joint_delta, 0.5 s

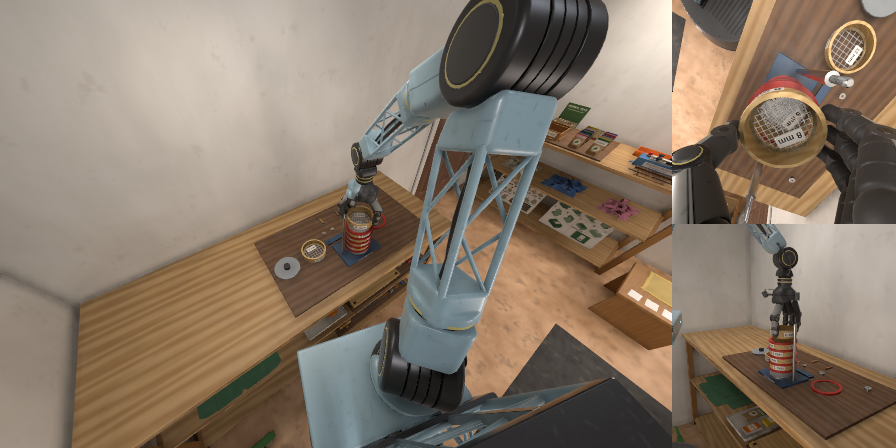R joints 32 22 25 119 -14 42 -41, 597 -100 228, 0 0 -100, 72 69 0, 106, tips 0 -67 176, 30 57 178, 0 62 178, -30 55 178. Torso joints 514. Head -17 48. Camera 16 180 884, 64 -20 -74, -29 -96 0

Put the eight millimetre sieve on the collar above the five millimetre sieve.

R495510495506493486507485t500509501i500496500m500491500r500497500
